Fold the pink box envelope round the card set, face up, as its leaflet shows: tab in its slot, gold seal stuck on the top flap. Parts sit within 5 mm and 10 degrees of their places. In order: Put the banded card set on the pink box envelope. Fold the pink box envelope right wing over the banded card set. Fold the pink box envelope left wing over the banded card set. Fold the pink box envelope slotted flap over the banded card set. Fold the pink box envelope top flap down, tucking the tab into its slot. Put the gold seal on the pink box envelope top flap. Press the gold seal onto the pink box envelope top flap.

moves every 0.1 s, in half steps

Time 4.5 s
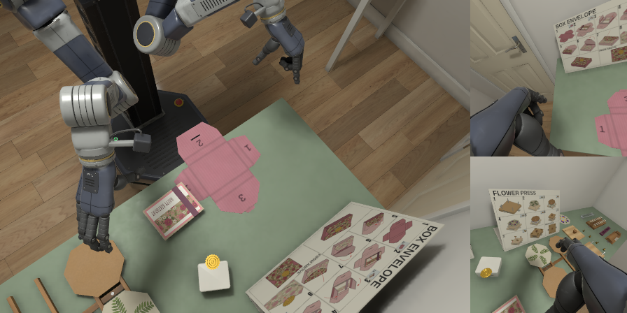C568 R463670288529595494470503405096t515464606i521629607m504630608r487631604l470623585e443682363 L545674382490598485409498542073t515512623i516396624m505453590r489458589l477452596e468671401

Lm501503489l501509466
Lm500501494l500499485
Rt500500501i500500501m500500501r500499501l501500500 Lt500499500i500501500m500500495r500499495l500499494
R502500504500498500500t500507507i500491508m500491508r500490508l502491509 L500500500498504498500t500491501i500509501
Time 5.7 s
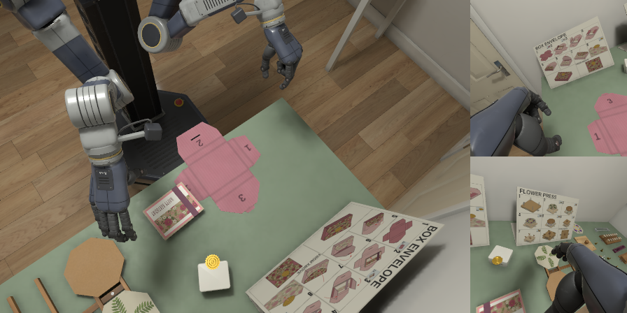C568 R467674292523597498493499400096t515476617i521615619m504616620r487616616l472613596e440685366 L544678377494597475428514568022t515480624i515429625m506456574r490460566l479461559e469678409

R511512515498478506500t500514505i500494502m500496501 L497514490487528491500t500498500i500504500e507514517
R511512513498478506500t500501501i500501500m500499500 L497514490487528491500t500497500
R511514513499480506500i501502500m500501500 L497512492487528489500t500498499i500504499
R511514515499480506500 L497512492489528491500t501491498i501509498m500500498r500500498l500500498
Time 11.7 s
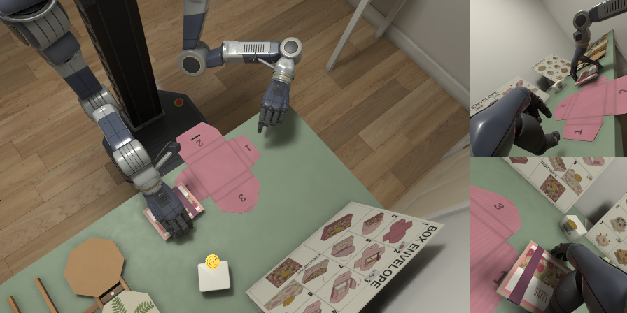C568 R480738304500600500566500425096t515479618i521615619m504616620r487616616l472613596e421721379 L542722366483582445525557578015t515474624i515433625m506456574r490460566l478461559e490717421

Rt500504503i500494504m500495503r500495503l500495504
hold
Ri500491504m500494503r500496503l500495503
Rt500506503i500491503m500495503r500496503l500492505
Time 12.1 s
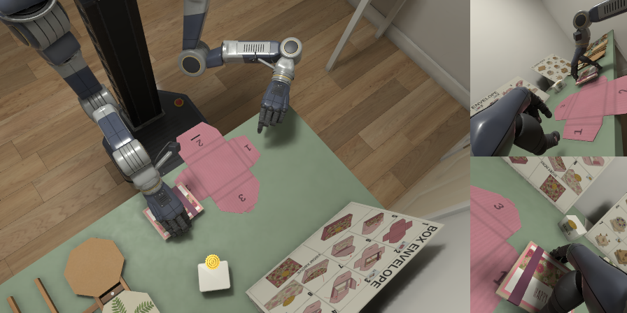C568 R480738304500600500566500425096t515483621i521607624m504610624r487611620l472607600e421721379 L542722366483582445525557578015t515474624i515433625m506456574r490460566l478461559e490717421

Rt500506503i500498501m500495502r500495502l500495504
Rt500503501i500502499m500495501r500494501
R500500500m500495500r500494501l500498501
Rm500495500r500494500l500496502
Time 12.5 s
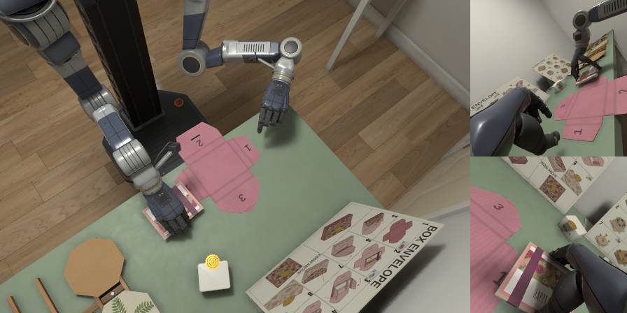C568 R480738304500600499566499425096t515484621i521606624m504604625r488604622l472600605e421721379 L542722366483582445525557578015t515474624i515433625m506456574r490460566l478461559e490717421

Rm500494500r500494500l500495502
Rt500507502i500497501m500499500r500499500l499500500
Rt499514504i500494502m500498501r500498501l500503499
Rt499521505i500491503m500496501r500497501
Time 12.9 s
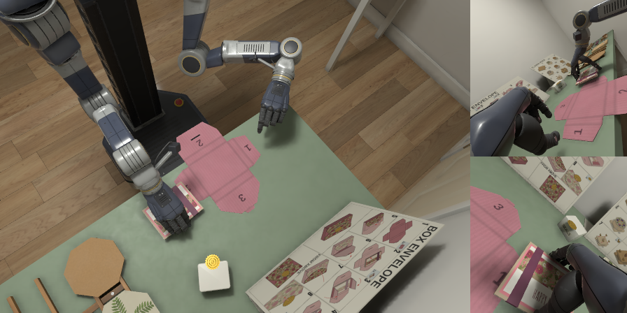C568 R480738304500600499566499425096t516485622i521605624m504603625r487602621l472597606e421721379 L542722366483582445525557578015t515474624i515433625m506456574r490460566l478461559e490717421

Ri500491503
hold
hold
Rt499519504
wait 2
R500488502
R503474506500502500500
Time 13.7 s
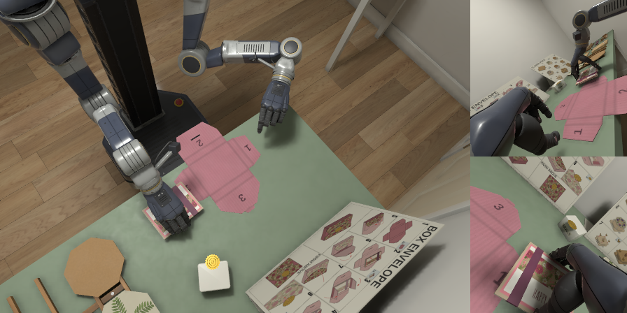C568 R480737304500600500566500425096t515486622i521605625m504603625r487602621l473599605e422721379 L542722366483582445525557578015t515474624i515433625m506456574r490460566l478461559e490717421

R515458517
R527450534500502500500
R544452550500504500500
R557460565500504500500
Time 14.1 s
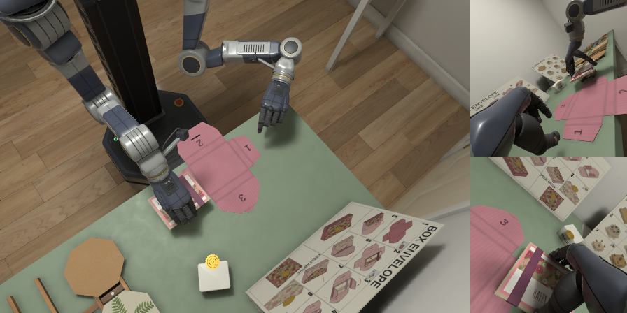C568 R486728311500600500564500423096t515486622i521605625m504603625r487602621l473599605e426720378 L542722366483582445525557578015t515474624i515433625m506456574r490460566l478461559e489717421

R564468572500504500500
R564478574500504500500t498519504m501495501r501496501
R566488574500504500500
R564494572
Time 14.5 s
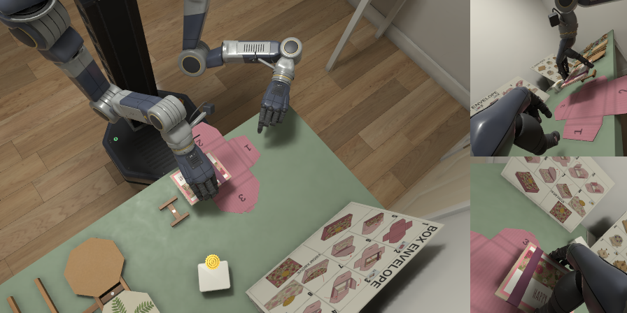C568 R501723327500600499562500421096t515486622i521605625m504603626r488603621l473599605e431718379 L542722366483582445525557578015t515474624i515433625m506456574r490460566l478461559e489717422

R555498563502502500500
R542504550502502500500
R527508532500502500500
R514508519
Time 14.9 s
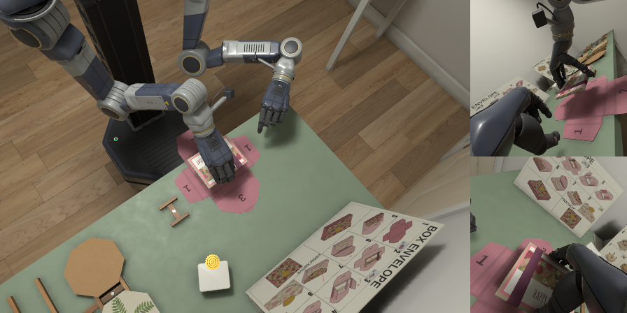C568 R512724338499600500560500420096t514486622i522605625m504603626r488603622l473599605e435717380 L542722366483582445525557578015t515474624i515433625m506456574r490460566l478461559e489717422

R505504508
R500502504
R498500502t500518504m500495500r500496501
hold
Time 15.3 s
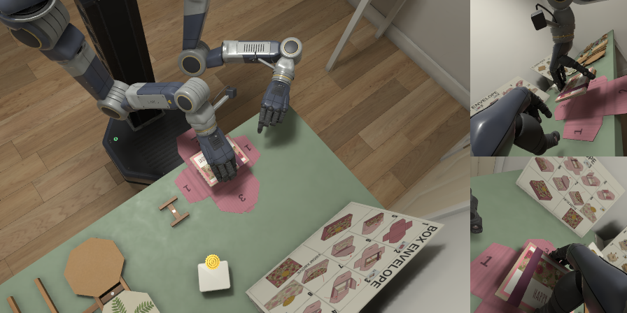C568 R512724339500600500560500420096t514486622i522605625m504603626r488603622l473599605e435717380 L542722366483582445525557578015t515474624i515433625m506456574r490460566l478461559e490717421

hold
R498508500
R498518500
R498528500
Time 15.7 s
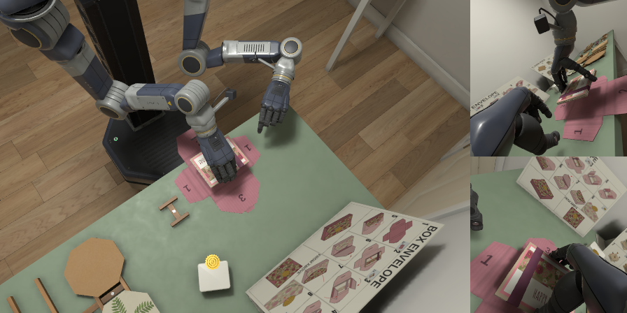C568 R512727339500600500560500420096t515486622i522605625m504603625r488603622l473599605e434718381 L542722366483582445525557578015t515474624i515433625m506456574r490460566l478461559e490717421

R498536502
R498536502
R498534502
R498526500t501518504i499492502m499495500
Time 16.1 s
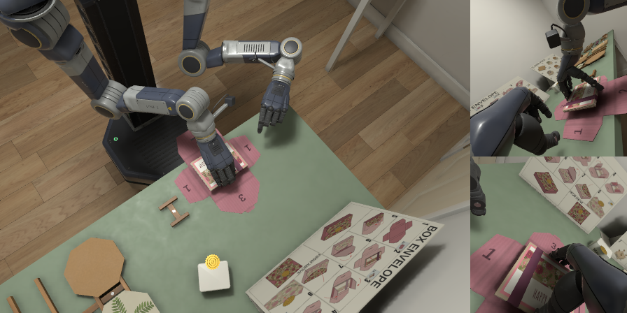C568 R512735339499600500560500420096t515486622i522605625m504603625r488603622l473599605e430719382 L542722366483582445525557578015t515474624i515433625m506456574r490460566l478461559e490717421

R498520500
R498512502500500498500
R498506502
hold
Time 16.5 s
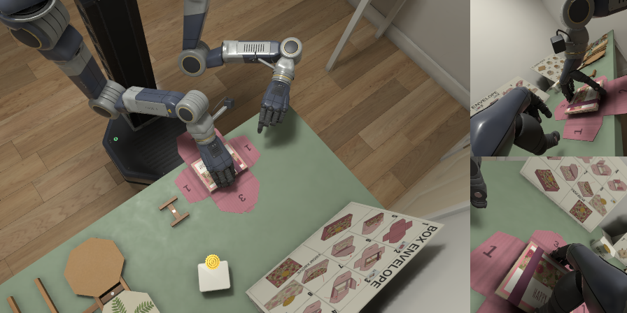C568 R512738339500600500560500420096t516486622i521604624m503603625r488603622l473599605e428720382 L542722366483582445525557578015t515474624i515433625m506456574r490460566l478461559e490717421

R498500500t499513503i500494502m500496501r500497501
Rt500504501i500498500m500499500r500499500
Rt500499500i500500499m500501500r500501500l500501500
Rt500498500i500502499m500502500r500502500l500502499
